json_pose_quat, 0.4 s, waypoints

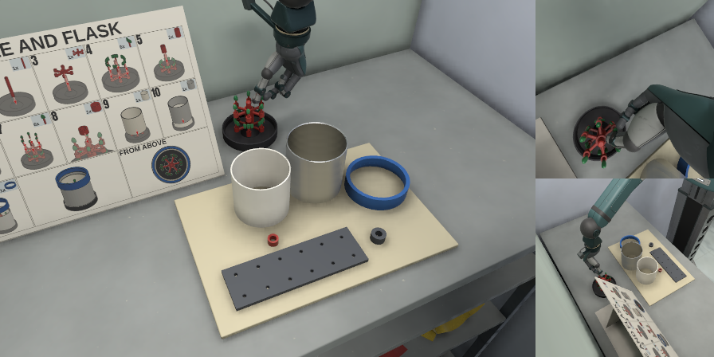R 747 95 69, -5 60 -80, 19 -78 -59, 7, tips 21 18 124, 20 39 114, 5 40 64. Base. Camera 131 447 573, 61 -34 -72, -50 -87 -1
{"arm": {"position": [0.747, 0.095, 0.069], "rotation": [0.315, -0.944, -0.099, -0.006], "gripper": 0.007, "thumb": [0.021, 0.018, 0.124], "index": [0.020, 0.039, 0.114], "middle": [0.005, 0.040, 0.064]}, "base": [0.000, 0.000, 0.000]}

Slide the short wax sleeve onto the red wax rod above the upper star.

{"arm": {"position": [0.745, 0.095, 0.117], "rotation": [0.314, -0.940, -0.136, -0.002], "thumb": [0.020, 0.017, 0.124], "index": [0.020, 0.039, 0.113]}}
